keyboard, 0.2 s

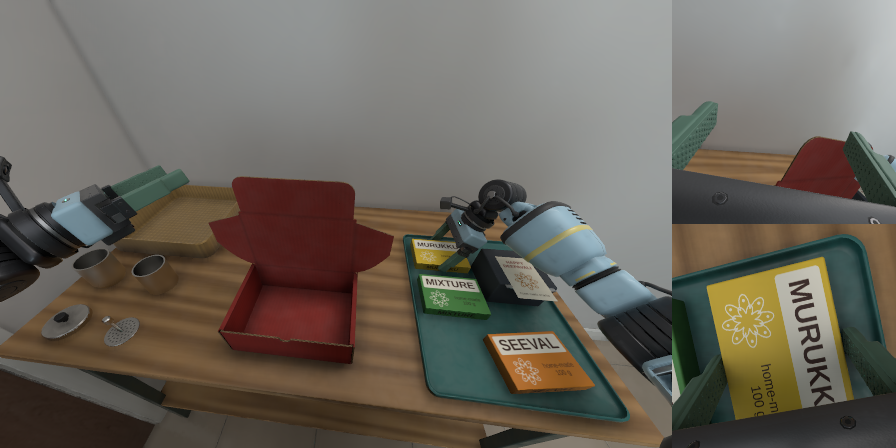R 291 468 431, -38 92 4, 12 0 99, 98. L -265 168 314, 61 -12 78, 74 -26 -62, 110. Base. Camera 499, 0 65 76, 100 0 0

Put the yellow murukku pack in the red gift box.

R> x6
